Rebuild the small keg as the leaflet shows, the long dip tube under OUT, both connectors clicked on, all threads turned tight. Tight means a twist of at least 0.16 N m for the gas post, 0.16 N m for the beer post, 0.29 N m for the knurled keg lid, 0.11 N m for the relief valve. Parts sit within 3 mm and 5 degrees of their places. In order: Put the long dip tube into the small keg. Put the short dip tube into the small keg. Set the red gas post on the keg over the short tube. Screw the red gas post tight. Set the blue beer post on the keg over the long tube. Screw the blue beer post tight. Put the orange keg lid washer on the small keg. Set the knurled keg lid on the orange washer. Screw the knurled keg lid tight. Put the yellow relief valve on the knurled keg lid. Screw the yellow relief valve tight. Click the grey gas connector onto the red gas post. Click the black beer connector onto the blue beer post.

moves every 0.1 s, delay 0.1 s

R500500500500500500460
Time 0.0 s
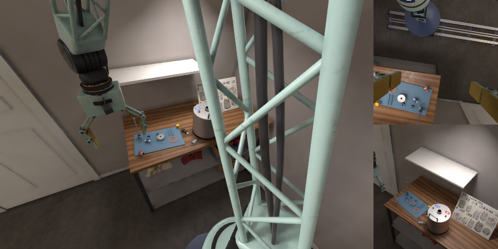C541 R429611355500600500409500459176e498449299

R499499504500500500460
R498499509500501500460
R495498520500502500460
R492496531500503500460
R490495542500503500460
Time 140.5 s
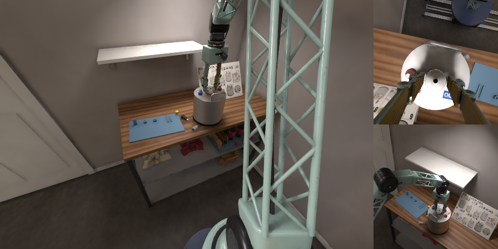C541 R537603461499600500415500448066e540467355

R500500500500460500500
R500501500500460500500
R500500500500460500500
R500500500500460500500
R500500500500460500500
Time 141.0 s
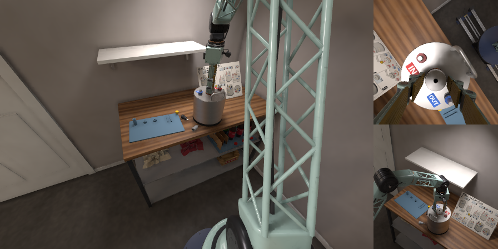C541 R537603461500600500474500403066e540467355

R500500500501460500500
R500500500501460500500
R500499499500460500500
R500500500500460500500
R500501501500460500500
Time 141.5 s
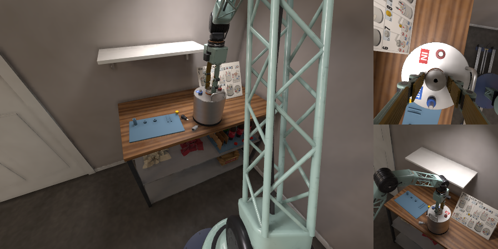C541 R537603461500600500548500412066e539467355

R501500500500460500500
R500500500500460500500
R500499500500460500500
R500500500500468500488
R500501500500483500500
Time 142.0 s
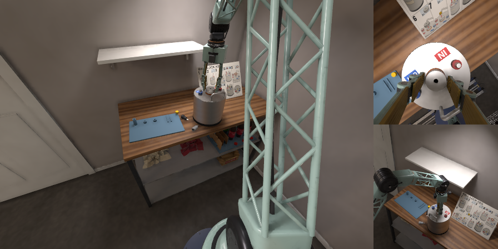C541 R537602461500600500595500468066e540467355

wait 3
R500500500500501500495
hold
hold
R500500500500517500500
R500500500500534500500
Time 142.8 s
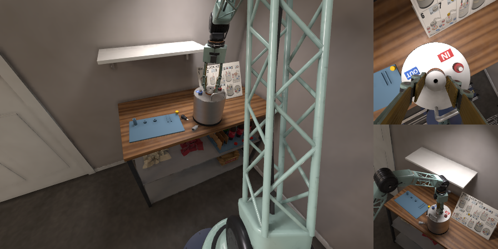C541 R537603461500600500597500476057e539467355

R500500500500540500500
R500500500500540500500
R500500500500540500500
R500500500500540500500
R500500500500540500500
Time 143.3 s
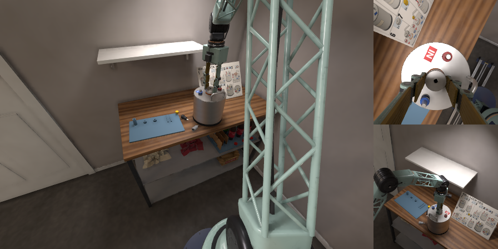C541 R537603461500600500558500419057e540467355

R500499500500541500500
R500499500500541500500
R500499500500540500500
R500499500500540500500
R500499500500540500500
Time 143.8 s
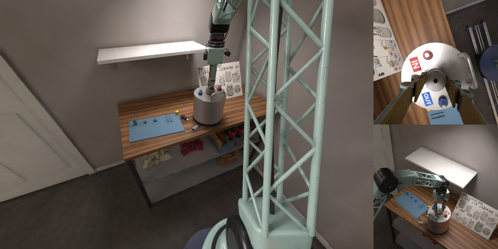C541 R537603461500600500486500401057e540467355

R500499500500540500500
R500499500500540500500
R500499500500540500500
R500499500500540500500
R500499500500541500500
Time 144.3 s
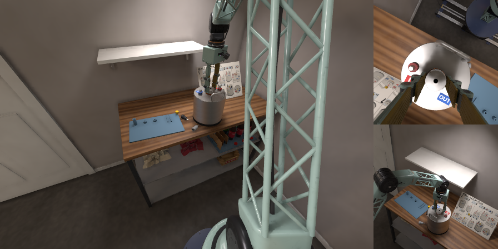C541 R537603461500600500422500438057e539467355

R500499500500541500500
R500499500500540500500
R500499500500540500500
R500499500500540501500
R500499500500540501500
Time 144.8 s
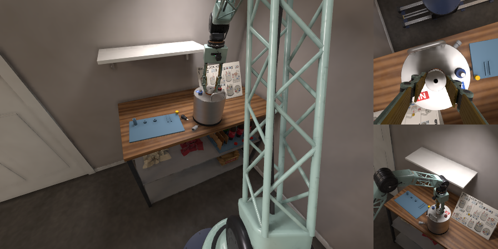C541 R537603461500600500400500509057e539467355

R500499500500540501500
R499499500500540501500
R499499500500541501500
R499499500500541500500
R500499500500540500500
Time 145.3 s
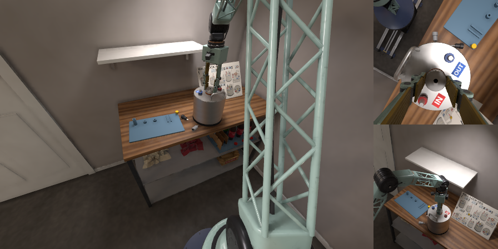C541 R537603461500600500434500575057e539467355

R500499500500540501500
R500498500500540501500
R499498500500540500500
R499498500500540500500
R499498500500540500500
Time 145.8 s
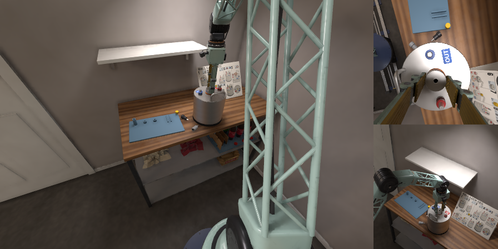C541 R537603461500600500505500600057e539467355

R499498500500540500500
R499498500500540500500
R500498500500540501500
R500498500500540501500
R499498500500540500500
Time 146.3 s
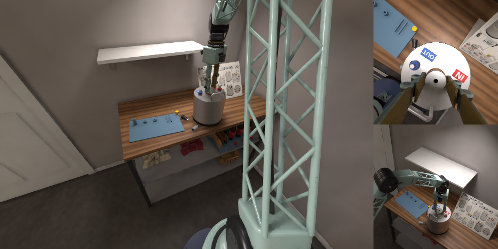C541 R537603461500600500572500569057e539467355

R499498500500536500500
R499499500500521500500
R500500500500506500510
hold
hold
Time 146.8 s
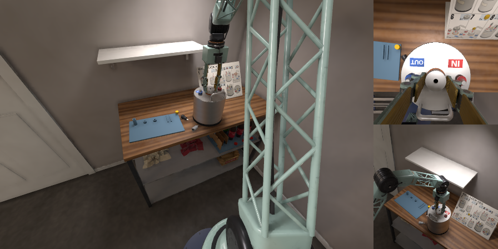C541 R537603461500600500596500527057e539467355

hold
R500500500500495500500
R500500500500480500500
R500500500500466500500
R500500500500460500500
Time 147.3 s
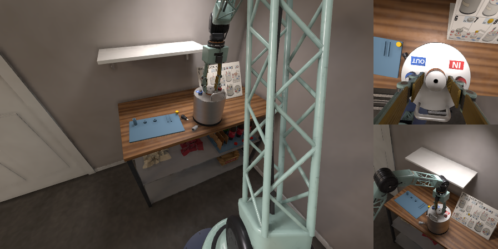C541 R537603461500600500592500540067e539467355

R500500500500459500500
R500500500500459500500
R500500500500460500500
R500500500500460500500
R500500500500460500500
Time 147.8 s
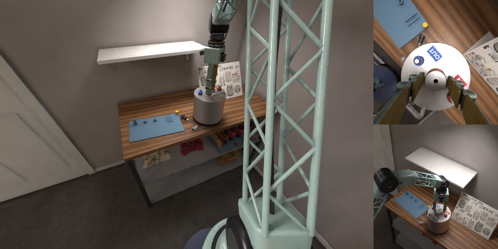C541 R537603461500600500539500592067e539467355

R500500500500460500500
R500500500500460500500
R500500500500460500500
R500500500500460500500
R500500500500460500500
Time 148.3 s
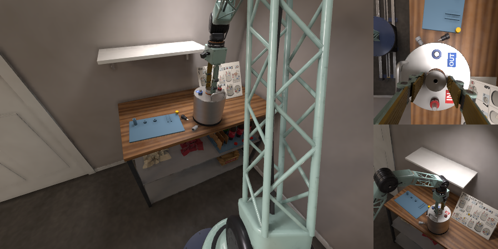C541 R537603461500600500465500594067e539467355

R500500500500460500500
R500500500500460500500
R500500500500459500500
R500500500500459500500
R500500500500460500500
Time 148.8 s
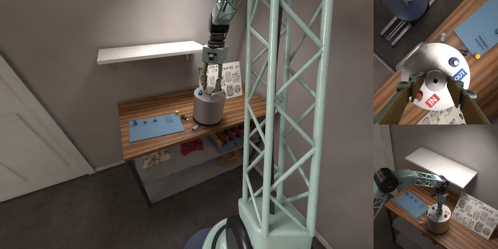C541 R537603461500600500410500543067e539467355

R500500500500460500500
R500500500500460500500
R500500500500460500500
R500500500500460500500
R500500500500460500500
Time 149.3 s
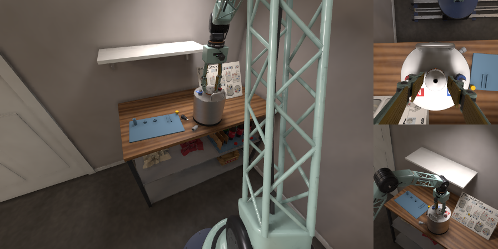C541 R537603461500600500405500469067e539467355

R500500500500460500500
R500500500500460500500
R500500500500460500500
R500500500500460500500
R500500500500460500500
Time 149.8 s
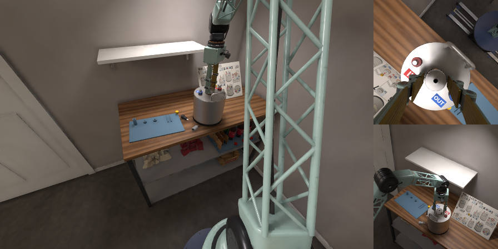C541 R537603461500600500452500412067e539467355

R500500500501460500500
R500500500501460500500
R500500500500460500500
R500500500500460500500
R500500500500460500500
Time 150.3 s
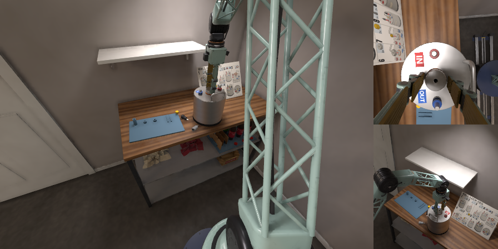C541 R537603461500600500526500404067e539467355

R500499500500460500500
R500500501500460500500
R500500500500460500500
R500500499500460500500
R500500500500467500486
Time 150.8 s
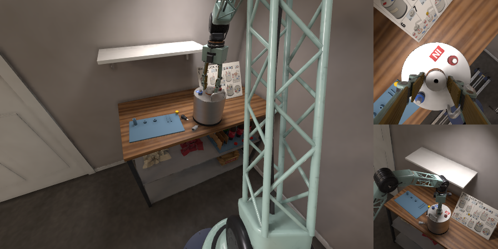C541 R537603461500600500586500448067e539467355

R500500500500483500500
hold
hold
hold
hold
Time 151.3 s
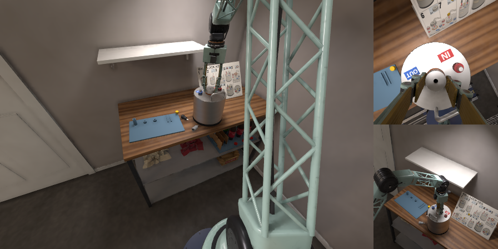C541 R537603461500600500597500476056e539467355

R500500500
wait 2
R500500500500517500500
R500500500500534500500
R500500500500541500500
R500500500500541500500
R500500500500540500500
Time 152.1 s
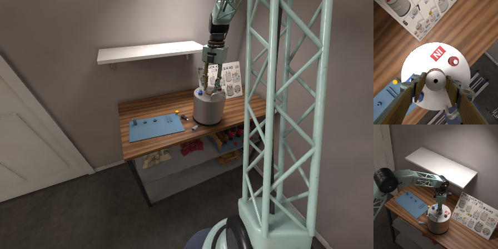C541 R537603461500600500580500440056e539467355

R500500500500540500500
R500500500500540500500
R500500500500540500500
R500500500500540500500
R500500500500541500500
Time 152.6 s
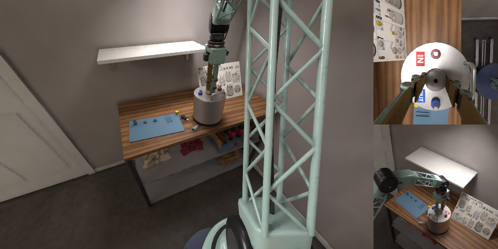C541 R537603461500600500517500401056e539467355

R500500500500540500500
R500500500500540500500
R500500500500540500500
R500500500500540500500
R500499500500540500500
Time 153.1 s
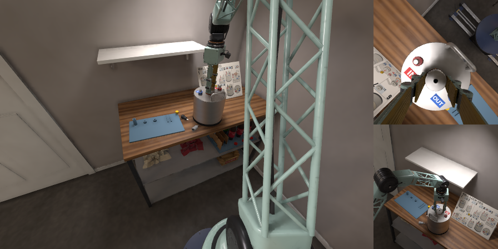C541 R537603461500600500444500417056e539467355

R500499500500541500500
R500499500500541500500
R500499500500540500500
R500499500500540500500
R500499500500540500500
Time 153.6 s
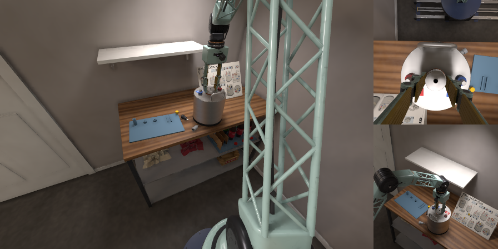C541 R537603461500600500402500479056e539467355

R500499500500540500500
R500499500500540500500
R500499500500540500500
R499499500500540500500
R499499500500540500500
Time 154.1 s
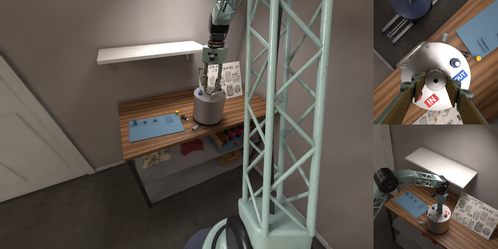C541 R537603461500600500415500552056e539467355

R500499500500541500500
R500499500500541501500
R500499500500540501500
R499499500500540500500
R499499500500540500500
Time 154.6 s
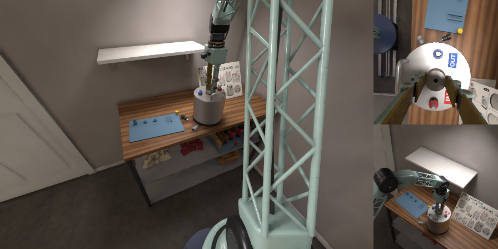C541 R537603461499600500475500597056e540467355

R499499500500540500500
R499499500500540500500
R499499500500540500500
R500499500500540501500
R500499500500540501500
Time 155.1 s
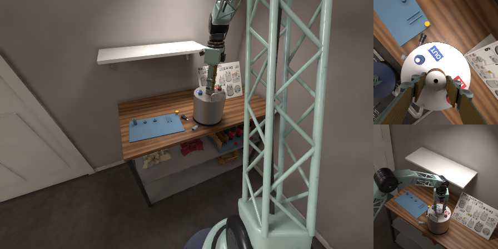C541 R537603461500600500548500588056e539467355

R500499500500540500500
R499499500500541500500
R499499500500535500500
R499500500500520501500
R500500500500506501510
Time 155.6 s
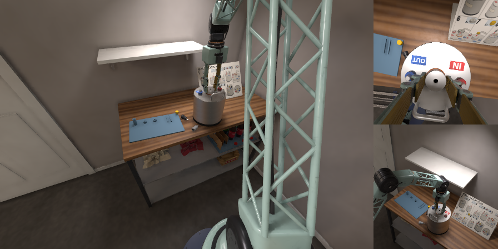C541 R537603461500600500594500533056e539467355

hold
hold
hold
R500501500500495500500
R500500500500479500500
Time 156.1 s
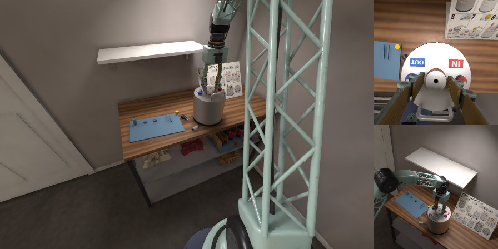C541 R537603461499600500596501528066e540467355

R500500500500465500500
R500500500501459500500
R500500500501459500500
R500500500500459500500
R500500500500459500500
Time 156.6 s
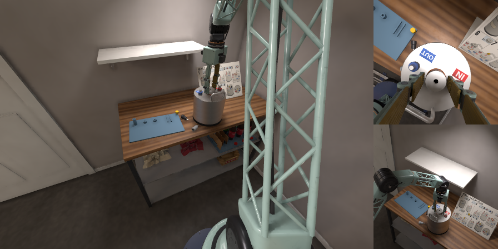C541 R537603461499600500558500581066e540467355

R500501500500459500500
R500499500500459500500
R500500501500459500500
R500500500500459500500
R500500499500459500500
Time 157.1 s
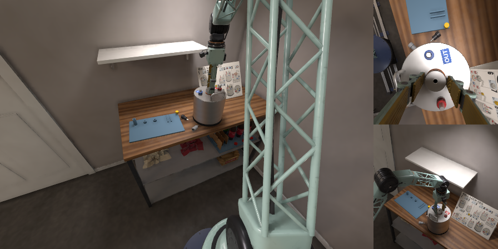C541 R537604461499600500484500599066e540467355

R500500500500459500500
R500500500500459500500
R500500500500459500500
R500500500501459500500
R500500500501459500500
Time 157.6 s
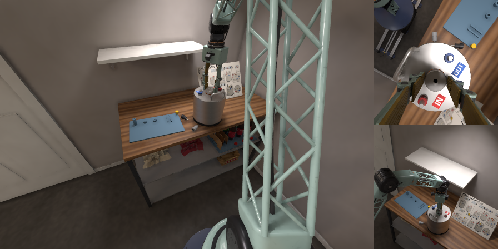C541 R537604461500600500424500565066e540467355

R500500500500467500485
R500500500500483500500
hold
hold
hold
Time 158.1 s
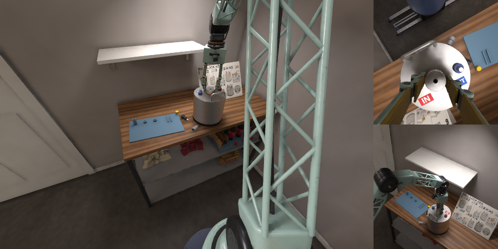C541 R537604461500600500403499524056e540467355

hold
R500500500500500500494
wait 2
R500500500500517500500
R500500500500534500500
R500500500500540500500
R500500500499539500500
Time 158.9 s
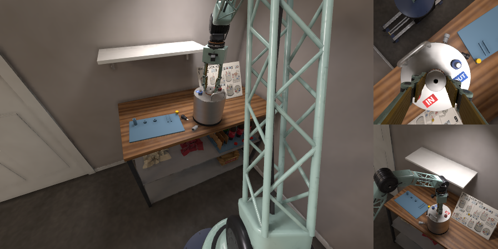C541 R537604461500600500412499548055e540467355

R500500500499539500500
R500500500500540500500
R500500500500540500500
R500500500500540500500
R500500500500538500500
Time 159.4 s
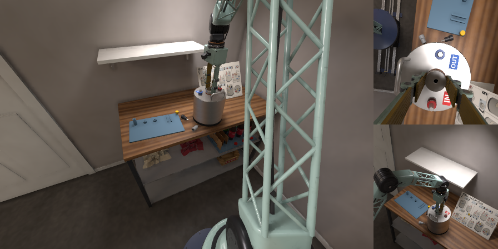C541 R537604461500600500468500595055e540467355

R500499500499535500500
R500499500499533500500
R500499500499533500500
R500499500500533500500
R500499500500533500500
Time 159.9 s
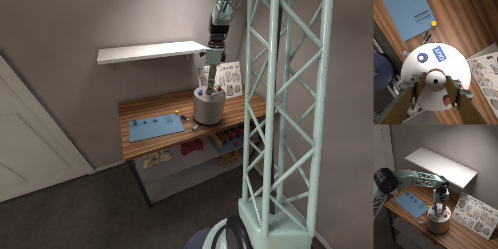C541 R537604461500600500533500594055e539467355

R500499500500526500500
R500500500
R500500500500504500494
hold
R500500500500501500490
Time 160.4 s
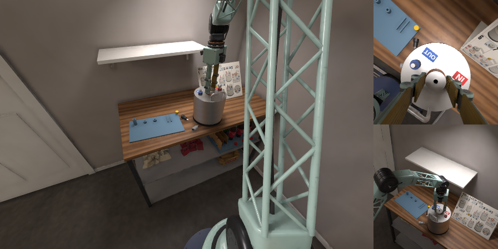C541 R537604461500600500563500578057e539467355

hold
hold
R500500500500501500513
hold
hold
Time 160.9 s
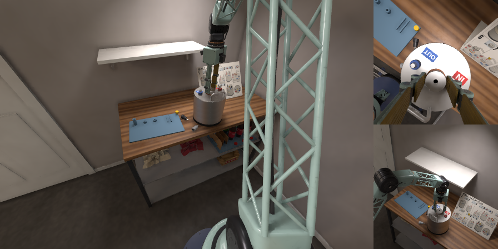C541 R537604461500600500563500577070e539467355

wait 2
R500499500
R500497500
R499491500500499500500
R498484500500496500475
R496477500500490500500
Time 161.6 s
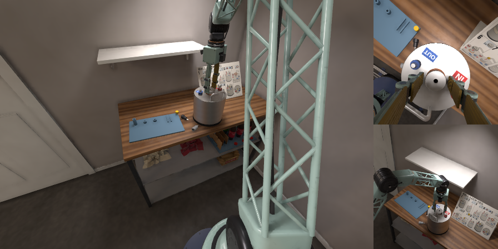C541 R537602461500600500563500578070e539467354

R493473500500483500500
R487472501500477500500
R481474502500473500500
R475482503499471500500
R471489503499471500500
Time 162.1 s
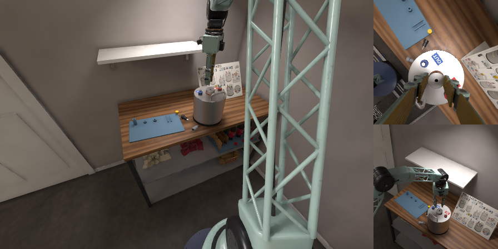C541 R531588462500600501534499594045e537464350

R470498504499472500500
R469505503500472500500
R469512504500472501500
R470515503500472501500
R472518503500471501500
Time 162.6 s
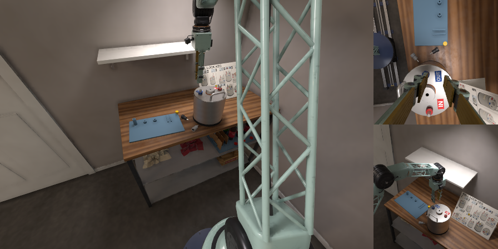C541 R515587464500600500480500598045e530466352

R472521502500471501500
R473524503500470501500
R474526503501470501500
R477527502501470501500
R478527502501470501500
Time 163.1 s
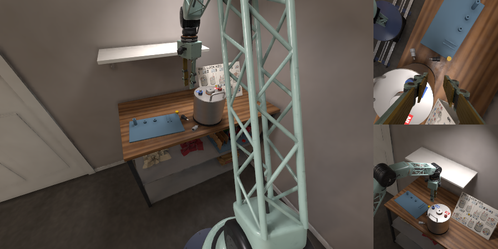C541 R501599465500600499431501573045e522471358

R479528503501470501500
R480530502500470501500
R481530501500470501500
R483532502501470501500
R484533502501470501500
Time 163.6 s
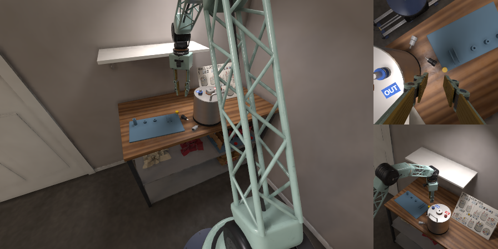C541 R490615466500600499403501524045e516477365

R485533501501469501500
R486534501501469501500
R488533501501470501500
R491532501501473501500
R493528501501478500500
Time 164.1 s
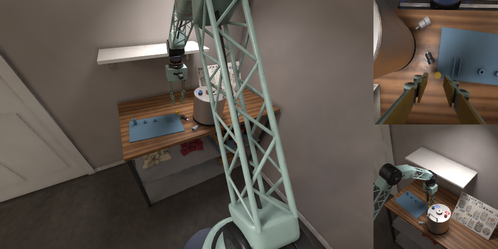C541 R482633467500600499406500467045e510485372

R496521500501485500500
R497514500501492501500
R499507500501497501500
R500504500
R500502500500500500500
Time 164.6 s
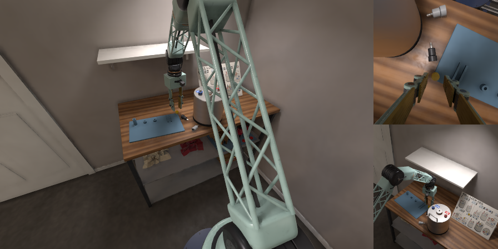C541 R479643467500600500417500444045e507489376

hold
hold
hold
R500504500500500500494
R501508499
R501511499
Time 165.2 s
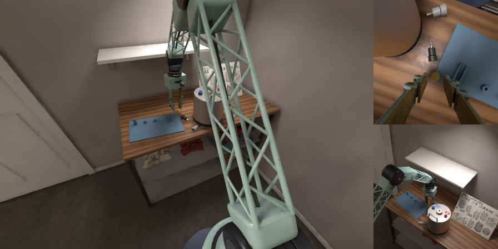C541 R480645467500600500417500444045e507490377

R501512500
R500511500
R500509500
R500506499
R500505500
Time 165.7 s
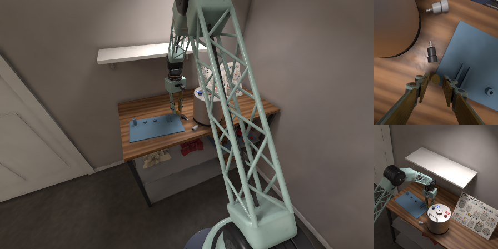C541 R480650467500600500417500444039e507492379

hold
hold
R500500500500500500477
hold
hold
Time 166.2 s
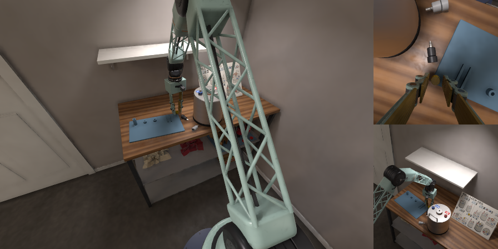C541 R480651467500600500417500444028e507492379

hold
hold
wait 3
R500496500500499500500
R500491500500497500500
R502480500500492500500
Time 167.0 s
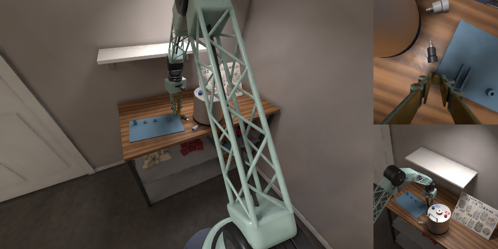C541 R480650467500600500418500443024e507492379

R504470500500486500500
R506461499500479500500
R507457499500473500500
R509455499499471499500
R511455499499470499500
